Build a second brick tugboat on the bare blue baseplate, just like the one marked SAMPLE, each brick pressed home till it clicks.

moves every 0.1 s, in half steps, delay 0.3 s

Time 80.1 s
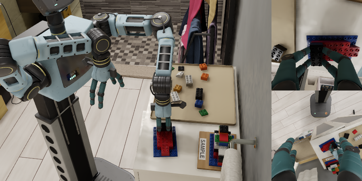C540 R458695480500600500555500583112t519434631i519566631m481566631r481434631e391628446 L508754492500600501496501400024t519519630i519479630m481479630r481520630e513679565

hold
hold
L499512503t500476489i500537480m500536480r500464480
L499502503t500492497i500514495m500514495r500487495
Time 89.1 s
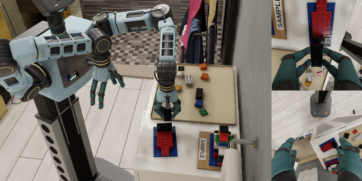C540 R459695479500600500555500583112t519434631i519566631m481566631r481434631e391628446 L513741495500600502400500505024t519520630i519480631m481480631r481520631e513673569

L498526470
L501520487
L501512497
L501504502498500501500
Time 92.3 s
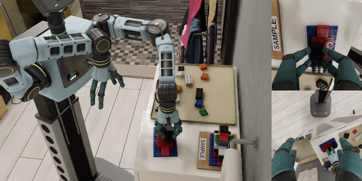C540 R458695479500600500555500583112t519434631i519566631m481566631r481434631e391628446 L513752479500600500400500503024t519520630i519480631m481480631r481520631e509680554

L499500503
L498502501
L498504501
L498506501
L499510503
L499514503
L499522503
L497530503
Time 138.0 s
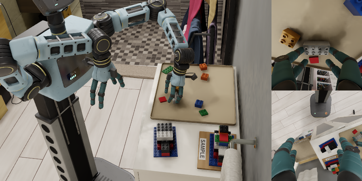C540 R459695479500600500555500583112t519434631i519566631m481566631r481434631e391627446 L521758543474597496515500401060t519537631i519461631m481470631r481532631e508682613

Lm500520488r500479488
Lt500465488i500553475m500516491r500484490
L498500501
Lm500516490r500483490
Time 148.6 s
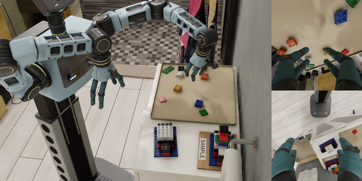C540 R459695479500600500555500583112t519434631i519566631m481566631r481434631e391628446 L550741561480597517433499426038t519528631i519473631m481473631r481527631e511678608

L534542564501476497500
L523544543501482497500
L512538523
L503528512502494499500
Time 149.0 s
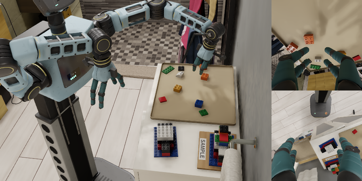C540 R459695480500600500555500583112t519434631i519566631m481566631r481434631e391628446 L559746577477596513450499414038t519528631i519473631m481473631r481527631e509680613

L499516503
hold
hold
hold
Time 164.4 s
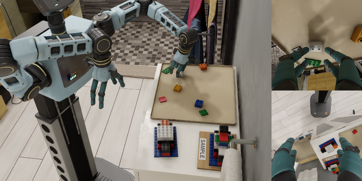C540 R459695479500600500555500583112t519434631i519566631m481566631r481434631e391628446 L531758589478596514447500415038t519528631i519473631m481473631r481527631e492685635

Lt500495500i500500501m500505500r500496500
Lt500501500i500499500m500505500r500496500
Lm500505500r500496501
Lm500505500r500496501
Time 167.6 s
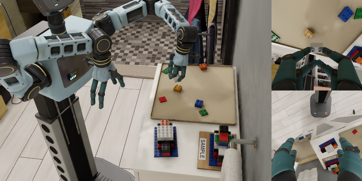C540 R459695479500600500555500583112t519434631i519566631m481566631r481434631e391628446 L525736550475597496516500401024t519519629i519479631m481496628r481506628e504678621

L474498389497450499500
L474498389497450499500
L474500389497450499500t500470485i500546467
L474500389497450499500
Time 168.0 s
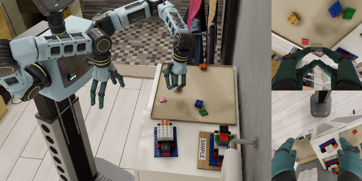C540 R459695479500600500555500583112t519434631i519566631m481566631r481434631e391628446 L521735530477597489546500411024t519519629i519479631m481496628r481506628e509675610

L474500389498450501500
L474500389498450501500
L474500389497450499500
L474500389499450498500
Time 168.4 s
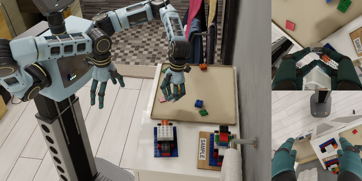C540 R459695479500600500555500583112t519434631i519566631m481566631r481434631e391628446 L517735512481597483568500427024t519520629i519479631m481496628r481506628e513672598

L474500389499448498500e493482401
L474500389499448498500
L474502389497450499500
L475504391497450499500
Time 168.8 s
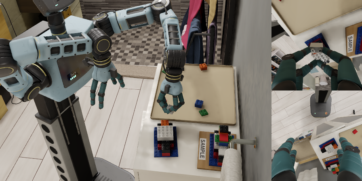C540 R459695479500600500555500583112t519434631i519566631m481566631r481434631e391628446 L514735494487597478586500449024t519520629i519479631m481496628r481506628e514671584

L477508395497450499500
L479514405497454497500
L482522423497460497500
L488526446499472498500
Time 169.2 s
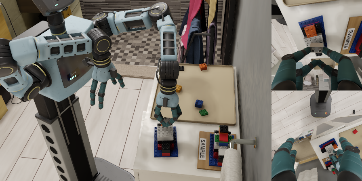C540 R459695479500600500555500583112t519434631i519566631m481566631r481434631e391628446 L510736477493597476597501474024t519520629i519479631m481496628r481506628e512669567

L494526470
L496520486
L498512496497498499500
hold
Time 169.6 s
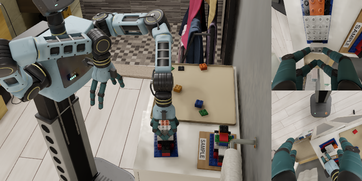C540 R458695479500600500555500583112t519434631i519566631m481566631r481434631e391628446 L508739465498597475600500494024t519520629i519479631m481496628r481506628e507669554

hold
hold
hold
L499498503
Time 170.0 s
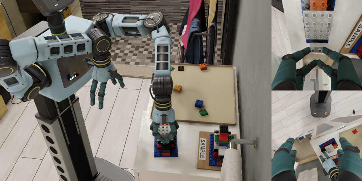C540 R459695479500600500555500583112t519434631i519566631m481566631r481434631e391628446 L508741463500597474600500497024t519520629i519479631m481496628r481506628e506671552

hold
L501498506
hold
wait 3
L502502504499500503500
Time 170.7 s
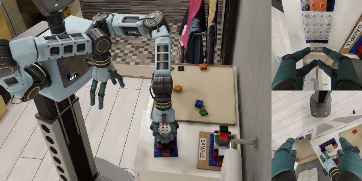C540 R458695479500600500555500583112t519434631i519566631m481566631r481434631e391628446 L508741463500597474600499497024t519520629i519479631m481496628r481506628e507671552

L504508505
L504516505500500504500
L502520506499500503500
L500522504
L500520504
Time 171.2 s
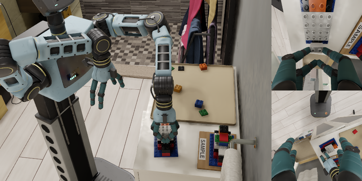C540 R458695479500600500555500583112t519434631i519566631m481566631r481434631e391628446 L509742464499596474600501496024t519520629i519479631m481496628r481506628e507671553

L498516505
L500510504
Lt500471485i500547466
L500502504
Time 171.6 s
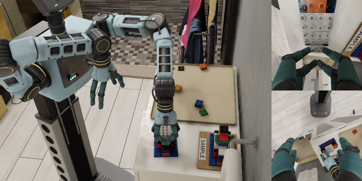C540 R459695479500600500555500583112t519434631i519566631m481566631r481434631e391628446 L509746464498596473600502496024t519520629i519479631m481496628r481506628e507673553

hold
hold
hold
hold
hold
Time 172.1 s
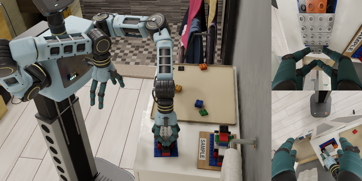C540 R458695479500600500555500583112t519434631i519566631m481566631r481434631e391628446 L509747464498596473600502496024t519520629i519479631m481496628r481506628e508674553

L496500502503500501500
L496500502505500502500
hold
L498502501
hold
L499504503
L499510503
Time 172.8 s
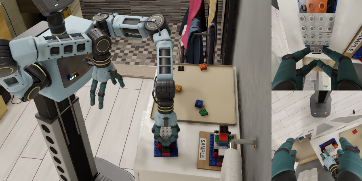C540 R458695479500600500555500583112t519434631i519566631m481566631r481434631e391628446 L509747464497597475600502497024t519520629i519479631m481496628r481506628e507674552

L498516501
L498522501
L497526499
L497524499
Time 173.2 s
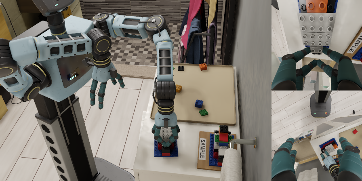C540 R458695479500600500555500583112t519434631i519566631m481566631r481434631e391628446 L509748464497597476600503497024t519520629i519479631m481496628r481506628e507675552

L497522499
Lt500469484i500545469
hold
hold
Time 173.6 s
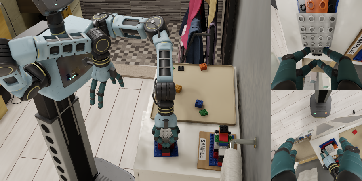C540 R458695480500600500555500583112t519434631i519566631m481566631r481434631e391628446 L509749464497597476600502497024t519520629i519480630m481496628r481506628e507676551

L498510501t500483494i500526488m500520487r500479487
L499500503t500501500i500501500m500501500r500501500
L499498503t500502500i500498500m500498500r500502500
Lt500504500i500497500m500496500r500504500
Lt500507501i500494500m500487501r500512501
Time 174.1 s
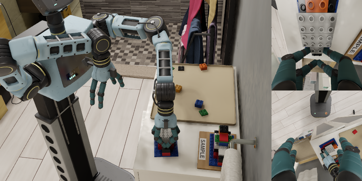C540 R458695480500600500555500583112t519434631i519566631m481566631r481434631e391628446 L509749464497597476600502496024t519520629i519479630m481496628r481506628e507676551

L497496503t500509502i500493501m500482502r500515502
L497488503t500504501i500496500m500484502r500514501
L499478503t500499500i500501500m500489501r500509501
L502466506500502500500t500497500i500502500m500494501r500505501
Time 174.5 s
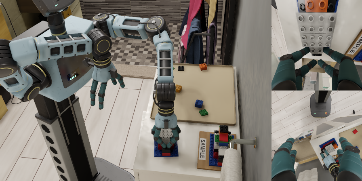C540 R459695479500600500555500583112t519434631i519566631m481566631r481434631e391628446 L509749464497597476600503497032t519524629i519476630m481493628r481510629e507675552

L509458511500504500500t500496501i500504501m500502501r500497501
L524458531500510500500t500496500i500504500
L542464554499514498500t500496500i500505500m500504500
L564474579499518498500i500505499m500505499r500495499
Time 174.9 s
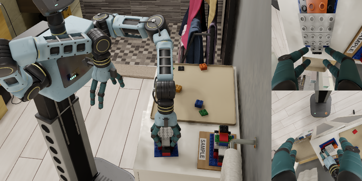C540 R458695479500600500555500583112t519434631i519566631m481566631r481434631e391628446 L509746464497597476600503496039t519528630i519472631m481475631r481525631e507674552

L582482595499522498500t500489497i500517495m500517494r500483494
L591488607500528500500t500496499i500506498m500507498r500494498
L595494612500532500500t500501501i500498501m500496501r500505501e522510586
L595500612499534498500t500504502r500509503e517512580
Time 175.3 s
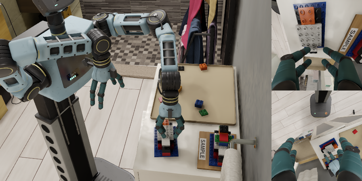C540 R458695479500600500555500583112t519434631i519566631m481566631r481434631e391628446 L515741471496597475599502490030t519523631i519477631m481479631r481521631e510672560

L595504612499534498500
L593510610499532498500
L591518607499528498500
L580530596499524498500
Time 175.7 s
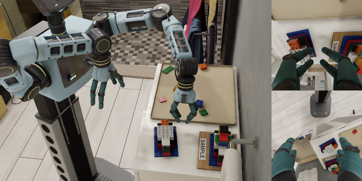C540 R459695479500600500555500583112t519434631i519566631m481566631r481434631e391628446 L530739488492597476596501474023t519520631i519481630m481482630r481518630e514673574

L568542582499520498500
L549550559499516498500
L532552539500512500500
L515544520
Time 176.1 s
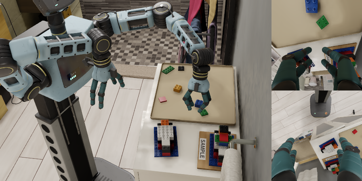C540 R459695479500600500555500583112t519434631i519566631m481566631r481434631e390628446 L545742505489597476591500458025t519521631i519480631m481479631r481520631e515677585

L504532509502504499500
L500518504
hold
hold
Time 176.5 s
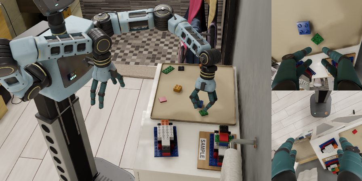C540 R459695479500600500555500583112t519434631i519566631m481566631r481434631e391628446 L551750513487596477587500451025t519521631i519479631m481479631r481520631e515681587

hold
hold
hold
hold
L495500498
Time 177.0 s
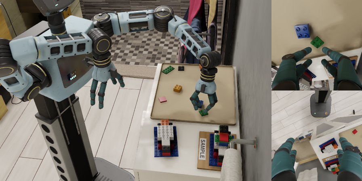C540 R459695479500600500555500583112t519434631i519566631m481566631r481434631e391628446 L552752514487597478587500451025t519521631i519479631m481479631r481520631e515682587

L494500496
hold
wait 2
L498498501
hold
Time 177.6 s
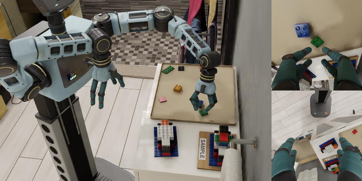C540 R459695479500600500555500583112t519434631i519566631m481566631r481434631e391628446 L551753513487597478587500451025t519521631i519479631m481479631r481520631e515682587

L498502501499498498500
L500510500499496498500
L501520502
L501528502500496500500
L498528501t500495500i500504500m500504500r500495500
L498520501
Lt500495500i500504500m500504500r500495500
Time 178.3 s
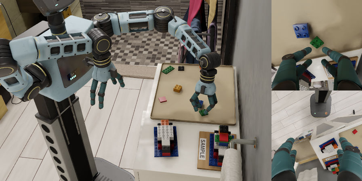C540 R459695479500600500555500583112t519434631i519566631m481566631r481434631e391628446 L552753513488597477588500452025t519521631i519479631m481479631r481520631e515683587

L498504501t500496500i500504500m500504500r500496500
Lt500493497i500510497m500509497r500490496
Lt500485494i500520491m500520491r500479490
Lt500480491i500529485m500527486r500473485
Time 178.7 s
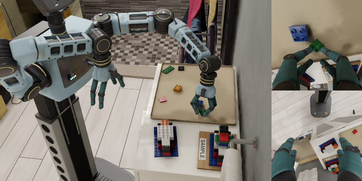C540 R459695479500600500555500583112t519434631i519566631m481566631r481434631e391628446 L552758513488597477588500453017t519516631i519483631m481483631r481516631e515684586

Lt500482492i500526487m500518491r500482491
Lt500484493i500524489m500513493r500487493
Lt500486494i500521491m500511495r500490495
Lt500487495i500519492m500509496r500491496
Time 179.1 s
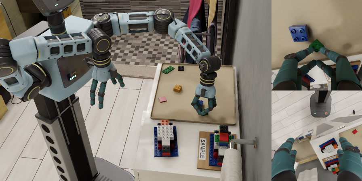C540 R458695479500600500555500583112t519434631i519566631m481566631r481434631e391628446 L552758513488597477588500453014t519515631i519485631m481494627r481504627e515685586

Lt500488496i500518493m500507497r500493497
L496500500t500489496i500516494m500506497r500494497
L496494500t500490496i500515494m500505497r500495497
L496486500t500491497i500513495m500504498r500496498
L498478501t500493498i500510497m500501500r500499500
L498470501t500496499i500506498m500497501r500503501
L496454500500502500500t500497499i500505499m500496502r500504502
L492436497500504500500i500505498m500497501
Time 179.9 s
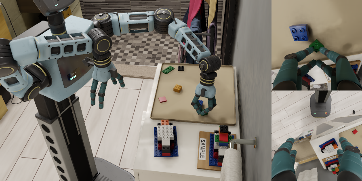C540 R459695479500600500555500583112t519434631i519566631m481566631r481434631e391628446 L552757513488597477588500453014t519514631i519484631m481493628r481505628e515684586

L483422492500508500500e497466503
L473420488500510500500r500501500e496460502
L456426479500512500500
L440436471500516500500
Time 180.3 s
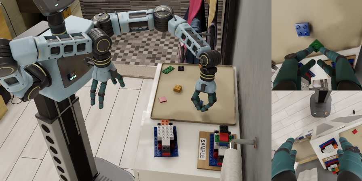C540 R459695479500600500555500583112t519434631i519566631m481566631r481434631e391628446 L552750513488597477588500452014t519514631i519484631m481489629r481509629e515682587

L422448459500520500500
L408460452500522500500
L394474445501522502500
L385486440501522502500
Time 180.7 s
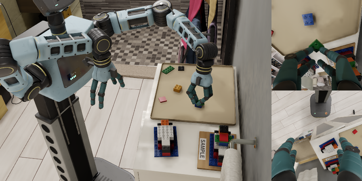C540 R459695479500600500555500583112t519434631i519566631m481566631r481434631e391628446 L546739510487597478585499447014t519514631i519484631m481489629r481509629e515676588

L380494438501522502500
L384498441500520500500i500506498m500501500r500499500
L392504446500518500500i500505498
L406508453500514500500t500496499i500507498
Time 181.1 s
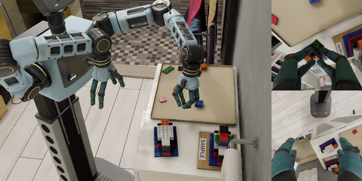C540 R459695479500600500555500583112t519434631i519566631m481566631r481434631e391628446 L531734502484597480578500437014t519514631i519484631m481489629r481509629e514673585

L423516463500512500500t500497499i500505498
L443520472m500499500r500501500
L464522483498506501500
L482520493
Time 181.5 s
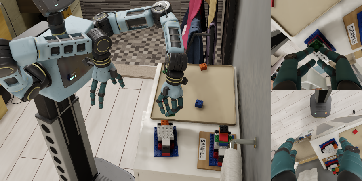C540 R459695479500600500555500583112t519434631i519566631m481566631r481434631e391628446 L512735492483597482570500429014t519514631i519484631m481490629r481509629e514672578

hold
L496506502
hold
hold
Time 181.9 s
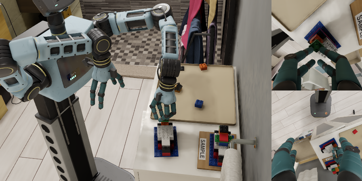C540 R459695479500600500555500583112t519434631i519566631m481566631r481434631e391628446 L507738489482597483568500427014t519514631i519484631m481489629r481509629e514673574

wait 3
L499500503
hold
hold
L499500503500498500500
L499502503498496501500
L499506503e500498500
L499510503
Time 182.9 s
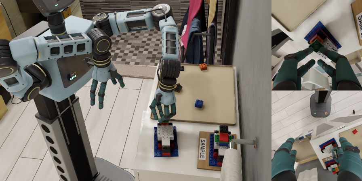C540 R459695479500600500555500583112t519434631i519566631m481566631r481434631e391628446 L507739489482597482568500427014t519514631i519484631m481489629r481509629e514673574

L498510501
hold
L498504501
hold
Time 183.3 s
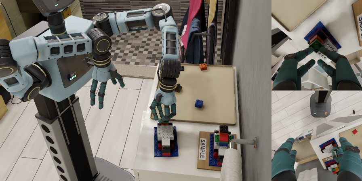C540 R459695479500600500555500583112t519434631i519566631m481566631r481434631e391628446 L507740489482597481569499428014t519514631i519484631m481489629r481509629e514673574

hold
hold
L498498501
hold
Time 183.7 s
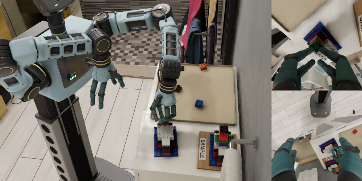C540 R459695479500600500555500583112t519434631i519566631m481566631r481434631e391628446 L507741489482596481569499428014t519514631i519484631m481489629r481509629e514673574

hold
L498500501499500498500
hold
L496502502
L496504502
L498510501
L498516501
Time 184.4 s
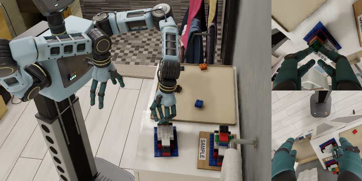C540 R459695479500600500555500583112t519434631i519566631m481566631r481434631e391628446 L507741489482597481569499428014t519514631i519484631m481489629r481509629e514673574

L498522501
L496526500t500496498i500507498m500502499r500498499
L497526499t500494498i500510497m500505498r500495498
L497522499498502501500t500492497i500513496m500508497r500492497
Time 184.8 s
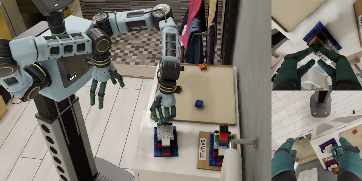C540 R458695479500600500555500583112t519434631i519566631m481566631r481434631e391628446 L507742489482597481569498428014t519514631i519484631m481489629r481509629e514674574

Lt500487495i500519493m500512494r500488494
Lt500485494i500522491m500514493r500486493
Lt500484494i500523490m500514493r500487493
Lm500513493
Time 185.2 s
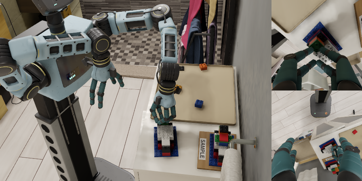C540 R458695480500600500555500583112t519434631i519566631m481566631r481434631e391628446 L506743489483597481569498428014t519515630i519485630m481493628r481505628e514674574

L498516501t500486494i500521491m500511494r500490494
L500504500t500493497i500512496m500502499r500499499
L501500502499500503500t500501500i500501500m500492503r500510503
L501498502t500504501i500497502m500488504r500513504
L499494503i500497501
L497486503t500505501i500496501
L499476507t500502500i500496501m500497500r500503500
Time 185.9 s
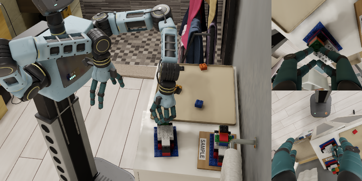C540 R458695479500600500555500583112t519434631i519566631m481566631r481434631e391628446 L507743489483597481569498427014t519515630i519484630m481492628r481507628e514674574

L501466517500498500500t499500500i500499501
L509464537500496500500t500508500i500491500m500491500r500510500
L516466563500494500500m500491500
L526474591500494500500
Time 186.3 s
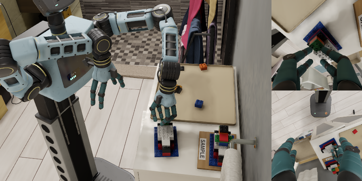C540 R459695479500600500555500583112t519434631i519566631m481566631r481434631e391628446 L507741489482596481569498427022t519519631i519481631m481482631r481518631e514674575

L533482612500492500500
L536490626500490500500i500499500
L537496632503488501500e478506622
L538498636503486501500
